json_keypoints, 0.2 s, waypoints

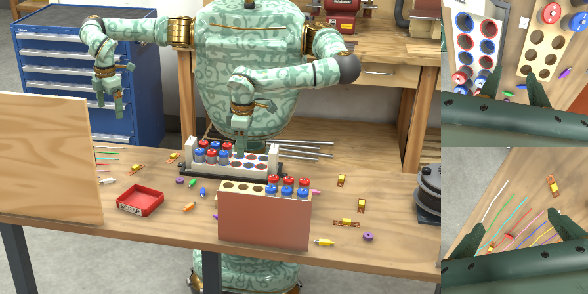R 348 -411 178, 0 0 -100, 62 78 0, 110. L 459 50 141, 0 0 -100, 100 0 0, 43. Base. Camera 1828 294 917, -85 -19 -49, -21 98 -1
{"right": {"points": [348.6, -411.2, 297.6, 308.0, -461.9, 177.5, 388.6, -359.9, 177.6]}, "left": {"points": [458.6, 50.2, 261.1, 490.2, 49.7, 141.1, 427.3, 49.9, 141.1]}, "base": [0.0, 0.0, 0.000]}

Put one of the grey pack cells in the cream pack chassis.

{"right": {"points": [348.6, -411.4, 297.6, 308.0, -462.1, 177.6, 388.6, -360.1, 177.6]}, "left": {"points": [500.1, 92.0, 251.6, 532.4, 92.0, 131.8, 469.2, 92.2, 131.5]}}
